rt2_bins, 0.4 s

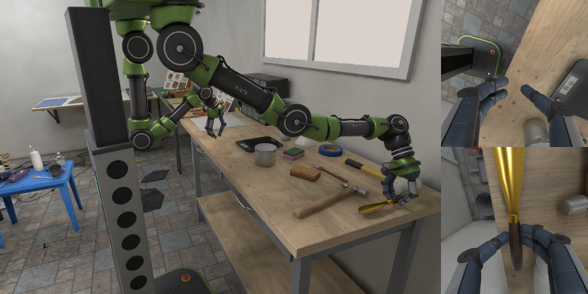R 668 -557 38, 0 0 -100, 17 99 0, 16, tips 0 -16 145, 12 17 146, -12 18 147. L 399 175 116, -1 0 -100, 98 17 0, 20, tips 0 19 145, 12 -18 146, -12 -18 146. Base. Camera -215 -947 547, 46 81 -36, 86 -50 -3

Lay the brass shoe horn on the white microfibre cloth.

0 133 157 186 129 128 146 252 128 128 128 128 128 128 128 128 128 128 128 128 128 128 128 215 128 128 128 128 128 128 128 128 128 128 128 128
